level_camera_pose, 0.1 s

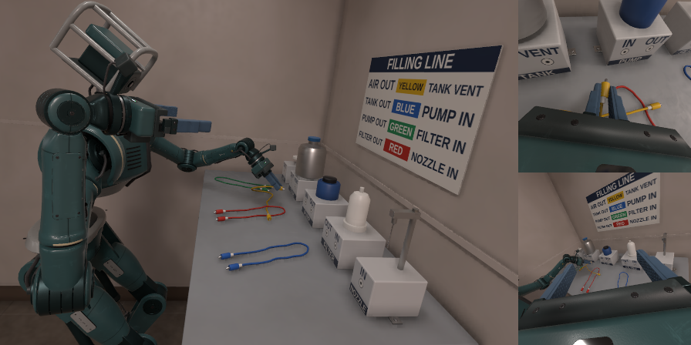R -132 90 619, 71 7 70, 69 8 -72, 110. L 117 412 1209, 71 67 -22, -31 1 -95, 14. Base. Camera 495, 3 29 96, 100 -10 0
R467523405571507570569508428110 L529603552571567478469501405014 B500500500

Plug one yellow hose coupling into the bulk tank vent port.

L532603561573567489485501401000
